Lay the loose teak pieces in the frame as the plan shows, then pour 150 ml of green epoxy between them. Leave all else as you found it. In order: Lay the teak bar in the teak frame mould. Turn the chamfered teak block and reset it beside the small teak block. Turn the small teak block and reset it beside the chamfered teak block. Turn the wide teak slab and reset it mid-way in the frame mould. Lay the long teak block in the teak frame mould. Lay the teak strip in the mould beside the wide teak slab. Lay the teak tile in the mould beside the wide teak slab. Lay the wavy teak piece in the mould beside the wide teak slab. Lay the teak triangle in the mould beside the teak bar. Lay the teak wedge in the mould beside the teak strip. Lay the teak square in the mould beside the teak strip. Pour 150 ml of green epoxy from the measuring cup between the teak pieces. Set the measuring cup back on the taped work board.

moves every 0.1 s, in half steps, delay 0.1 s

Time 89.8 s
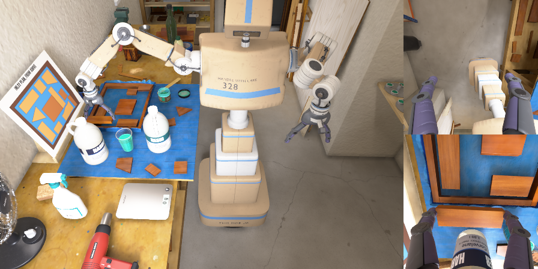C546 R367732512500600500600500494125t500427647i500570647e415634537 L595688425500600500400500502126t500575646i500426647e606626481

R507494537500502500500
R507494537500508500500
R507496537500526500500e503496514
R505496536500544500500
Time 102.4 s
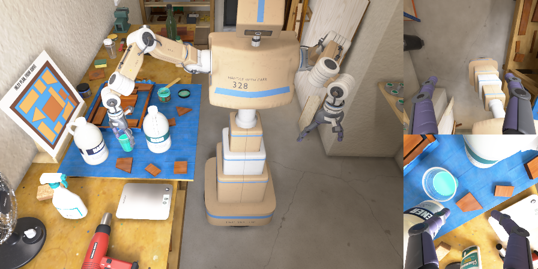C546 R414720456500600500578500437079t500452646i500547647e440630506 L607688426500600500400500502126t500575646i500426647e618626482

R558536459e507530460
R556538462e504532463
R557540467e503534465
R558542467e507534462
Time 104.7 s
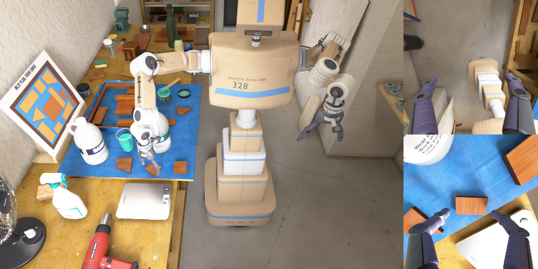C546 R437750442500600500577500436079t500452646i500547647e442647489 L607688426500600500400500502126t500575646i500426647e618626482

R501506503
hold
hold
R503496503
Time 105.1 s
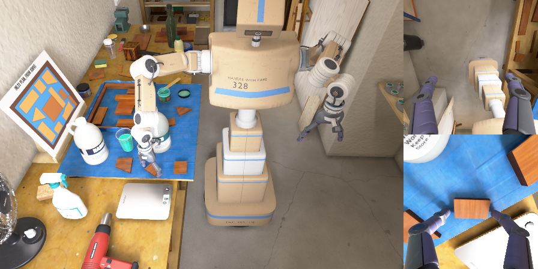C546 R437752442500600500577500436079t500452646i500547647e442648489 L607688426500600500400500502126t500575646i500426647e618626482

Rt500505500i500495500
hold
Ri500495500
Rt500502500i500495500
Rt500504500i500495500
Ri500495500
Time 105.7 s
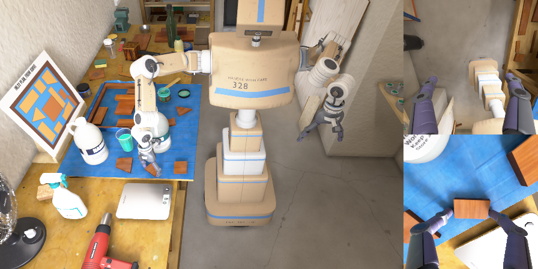C546 R437752442500600500577500436068t500457646i500541647e442648489 L607688426500600500400500502126t500575646i500426647e618626482

Rt500504500i500495500
hold
Rt500508498i500488498
Rt500515497i500479496
R503494503t500516497i500476495
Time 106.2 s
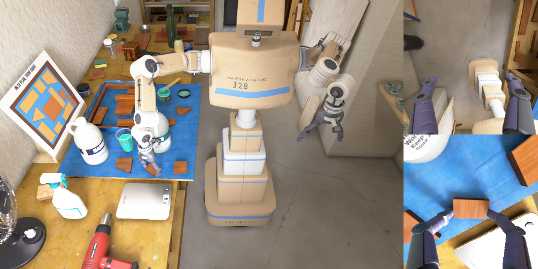C546 R437752442500600500577500436061t500460646i500538646e442648489 L607688426500600500400500502126t500575646i500426647e618626482

R503486503t500517497i500474494
R501476503
R501462503
R503452503
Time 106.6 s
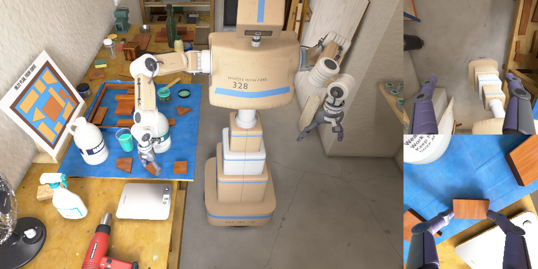C546 R437749442500600500577500436060t500461646i500537646e442645491 L607688426500600500400500502126t500575646i500426647e618626482

R504448501
R500446504
R492442510
R481438516
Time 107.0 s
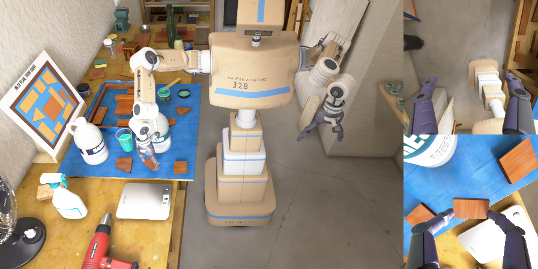C546 R437739442500600499577500437060t500461646i500537646e443639494 L607688426500600500400500502126t500575646i500426647e618626482

R470438522e491482522
R460444529
R456448534
R456452534
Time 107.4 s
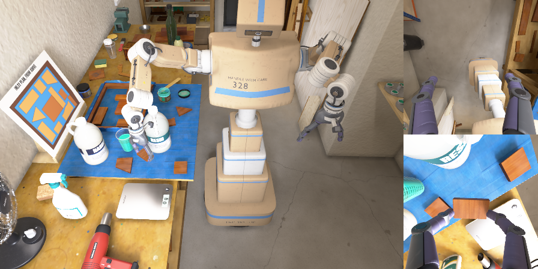C546 R429727447500600499577499437060t500461646i500537646e440635501 L607688426500600500400500502126t500575646i500426647e618626482

R455454536
R452458539
R452464545
R453470548502498501500
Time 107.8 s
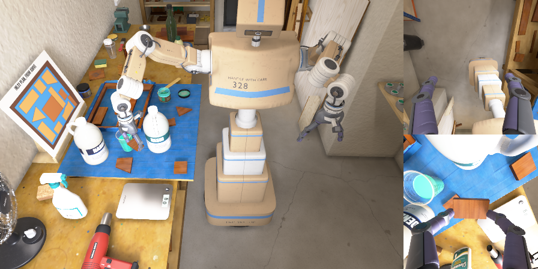C546 R419718454500600499577499437060t500461646i500537646e438631508 L607688426500600500400500502126t500575646i500426647e618626482

R454476550502488501500
R455480553502474501500
R456482556501462503500
R455484557499452502500
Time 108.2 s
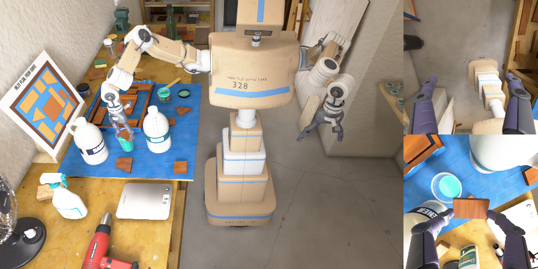C546 R409714465500600500585500447060t500461646i500537646e436629516 L607688426500600500400500502126t500575646i500426647e618626482

R457488558500448500500
R457492558502446501500
R457494558501446503500
R459494559499448502500
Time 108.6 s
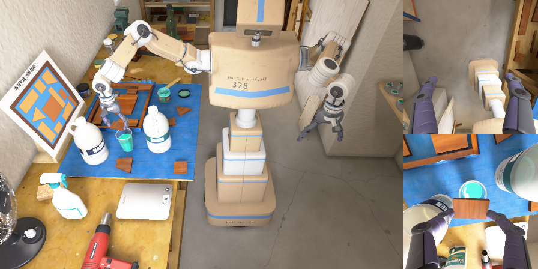C546 R399712477501600500598499483060t500461646i500537646e434627522 L607688426500600500400500502126t500575646i500426647e618626482

R460496562499446502500
R463500560501448503500
R462502562502448501500
R463506560502448501500
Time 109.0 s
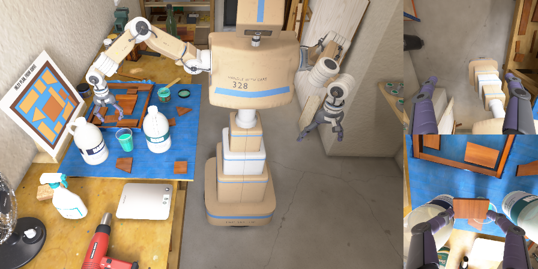C546 R390713489500600500598500521060t500461646i500537646e434626528 L607688426500600500400500502126t500575646i500426647e618626482

R464510563499446502500
R466514564499446502500
R469520561499446502500
R472526560501448503500
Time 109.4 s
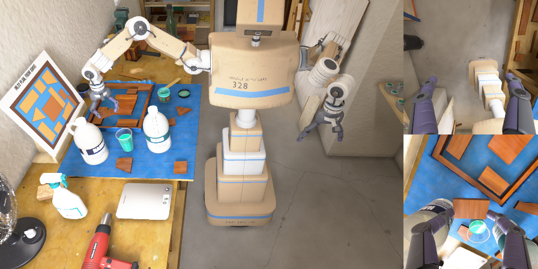C546 R382716502500600499582500557060t500461646i500537646e432627532 L607688426500600500400500502126t500575646i500426647e618626482

R476532559502448501500
R481538557502446501500
R487542553499448502500
R490548552499448502500
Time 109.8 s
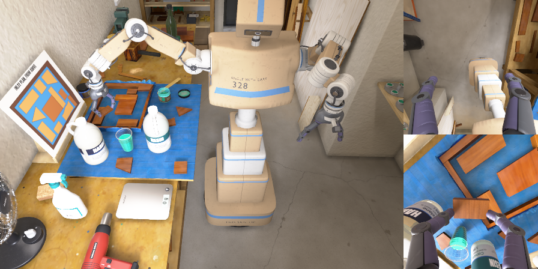C546 R377724514500600500554500584060t500461646i500537646e429630536 L607688426500600500400500502126t500575646i500426647e618626482

R490548552499446502500
R493550549500448500500
R495540539500458500500
R496530531499468502500
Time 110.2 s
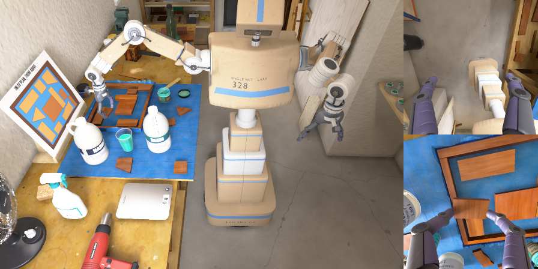C546 R374735524501600500519500598060t500461646i500537646e426635538 L607688426500600500400500502126t500575646i500426647e618626482

R498516521499480502500
R502506512500490500500
R502500505502496501500
hold
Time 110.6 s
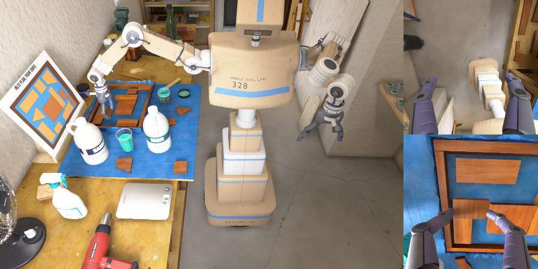C546 R374739528500600500505500600060t500461646i500537646e425637538 L607688426500600500400500502126t500575646i500426647e618626482

hold
hold
B500501500
B497508500
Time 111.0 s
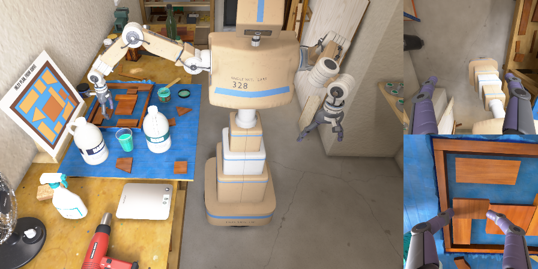C546 R374739528500600500505500600060t500461646i500537646e425637538 L607688426500600500400500502126t500575646i500426647e618626482

B493521500
B488534500
B484545499
B482550499
